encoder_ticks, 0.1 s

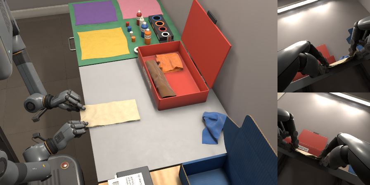R joints -10 30 -63 64 -130 -76 168, 301 -75 6, 84 34 -43, 46 -2 89, 0, tips 15 40 124, 24 53 126, 6 45 64, -13 41 57. L joints -2 28 -75 62 -122 -78 165, 304 28 6, 80 -41 -43, -47 1 -88, 0, tips 16 -39 124, 24 -54 126, 6 -44 65, -13 -41 58. Torso joints 791. Base. Camera 300 -844 971, 20 67 -72, 96 -28 1
1929,2387,1327,2780,574,1179,3956,0,15,40,124,24,53,126,6,45,64,-13,41,57,2020,2363,1198,2753,655,1166,3920,0,16,-39,124,24,-54,126,6,-44,65,-13,-41,58,791,0,0,2048

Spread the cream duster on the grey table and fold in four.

1924,2400,1327,2803,581,1191,3948,0,18,53,120,23,38,120,6,45,64,-13,42,57,2017,2374,1198,2775,662,1179,3910,0,18,-53,120,23,-39,120,6,-45,63,-13,-42,57,791,0,0,2048
